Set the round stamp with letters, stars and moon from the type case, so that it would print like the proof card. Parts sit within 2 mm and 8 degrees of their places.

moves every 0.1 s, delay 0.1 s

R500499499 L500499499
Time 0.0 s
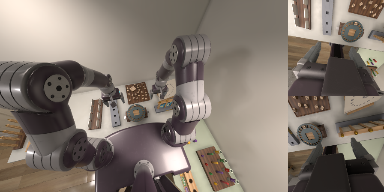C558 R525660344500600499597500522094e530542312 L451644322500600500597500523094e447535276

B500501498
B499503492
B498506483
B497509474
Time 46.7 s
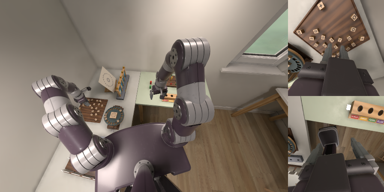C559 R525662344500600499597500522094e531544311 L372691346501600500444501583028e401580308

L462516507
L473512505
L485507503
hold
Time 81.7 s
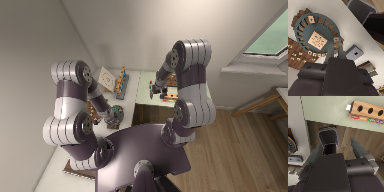C558 R525661344500600499597500522094e531543309 L441684303500600500539500408016e441557304

L500511499
L500508499
L500505499
L500504499
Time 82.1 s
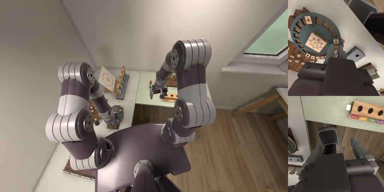C559 R525661344500600499597500522094e531543309 L441689303500600500539500408016e441561307

L500503499
L500502499
hold
hold
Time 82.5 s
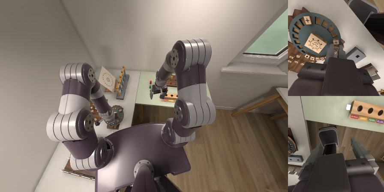C558 R525661344500600499597500522094e531543309 L441690303500600500539500408016e440562308

L500501499500500500510
L500501499500500500507
hold
L500499499
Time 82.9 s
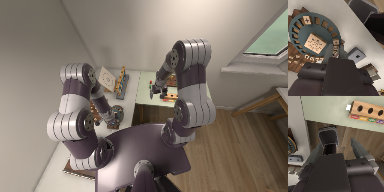C558 R525661344500600499597500522094e531543309 L441690303500600500539500408023e441563308

L500494499
L500487499500499500500
L491482502500497500500
L475481507500493500500
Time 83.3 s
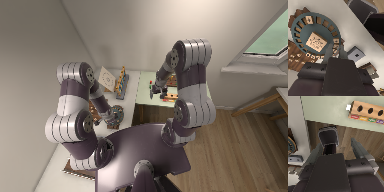C559 R525661344500600499597500522094e531543309 L441687303500600500540500408023e441560306

L461484511500489500504
L454490513500487500500
L454495514500487500500
L458498513500488500500
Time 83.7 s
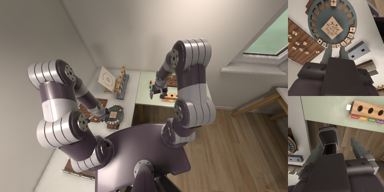C558 R525661344500600499597500522094e531543310 L425681308500600500554500416027e429554301

L462500511500489500500
L460504512500489500500
L455509513500488501500
L453516514500487501500
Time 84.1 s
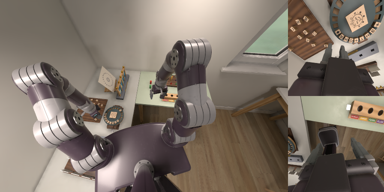C558 R525661344500600499597500522094e531543309 L408682314501600500567499426027e417556299

L454523514500486501500
L457525513501487501500
L460524512501488501500
L468519509500490501500
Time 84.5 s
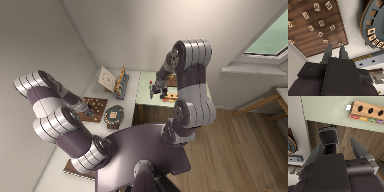C559 R525661344500600499597500522094e531543309 L390692320501600500580499440027e405567301

L477513507500493501500
L488507504501496501500
L496502501
hold
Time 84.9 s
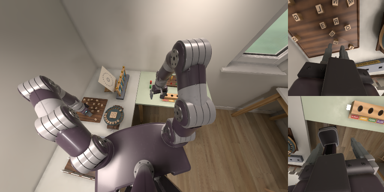C559 R525661344500600499597500522094e531543309 L381697323501600500585499447027e399575302

L500499499500500501500
hold
L501499500
L501499500
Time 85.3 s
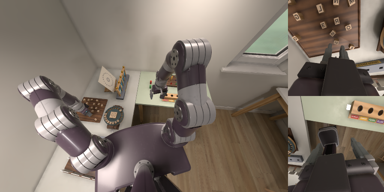C558 R525661344500600499597500522094e531543309 L381697323500600500585500447027e398575302

L501505500
L501514500
L501519500
L501518499
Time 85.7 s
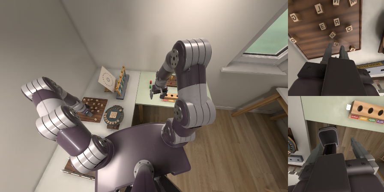C558 R525661344500600499597500522094e531543309 L381701323500600500585500447027e398577303

L501512499
L501506499
hold
L501500499500500500473
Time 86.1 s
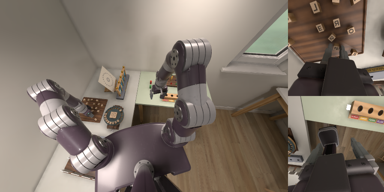C559 R525661344500600499597500522094e531543309 L381706323500600500585500447027e397583304

hold
hold
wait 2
L500494500
L501486499
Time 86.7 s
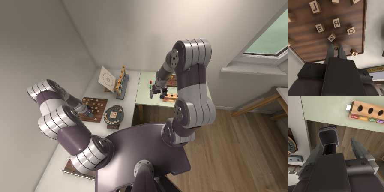C558 R525661344500600499597500522094e531543309 L381706323500600500585500447016e397583304

L505475500500504500500
L513465501500510500500
L525460503500521500500
L539461505500532500500
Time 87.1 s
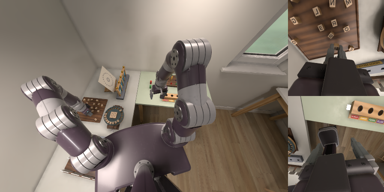C559 R525661344500600499597500522094e531543309 L383696323500600500581500442016e400574302

L550468507500539500500
L556477508499541499500
L559486509499541499500
L560492509500541499500
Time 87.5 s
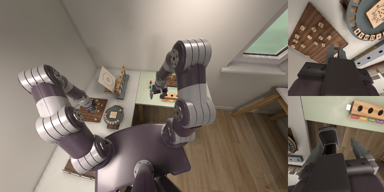C558 R525661344500600499597500522094e531543309 L402683326499600500542500409016e415561303

L561497509500541499500
L561500509500541499500
L556505508500540499500
L549509507500538499500
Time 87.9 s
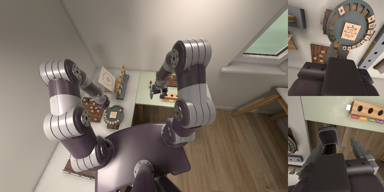C559 R525661344500600499597500522094e531543309 L427681330499600500484500401016e432558307

L537510505500531499500
L525509503500521499500
L513505501500511499500
hold
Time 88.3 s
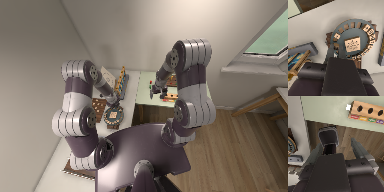C559 R525661344500600499597500522094e531543309 L442685332499600499443499418016e443561310

hold
hold
L500505499
L500511499501501500500
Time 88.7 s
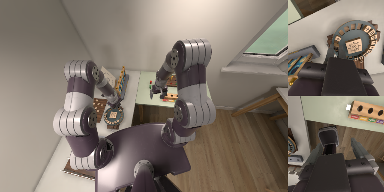C559 R525661344500600499597500522094e531543309 L444686332500600499440500420016e444562311

L500511499
L500508499
L500505499
L500504499
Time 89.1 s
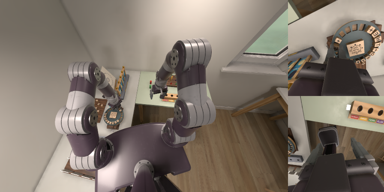C559 R525661344500600499597500522094e531543309 L444690332500600500440500420016e444565313

L500505499
L500506499
hold
hold
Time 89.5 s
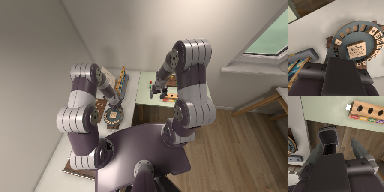C559 R525661344500600499597500522094e531543309 L444692332500600500440500420016e443567314

L500500499500500500510
L500500499500500500507
hold
hold
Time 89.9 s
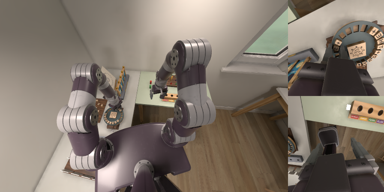C559 R525661344500600499597500522094e531543309 L444693332500600500440500420023e444568314

L500498499
L499491500500499500500
L497484501500497500500
L486481505500485500500
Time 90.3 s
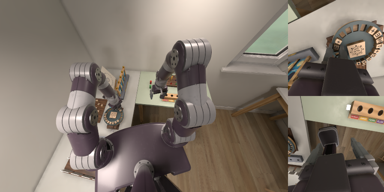C559 R525661344500600499597500522094e531543309 L444690333500600500440500420023e443567314

L473482510500472500504
L464487514500464500500
L461493516500461500500
L460497516500460500500
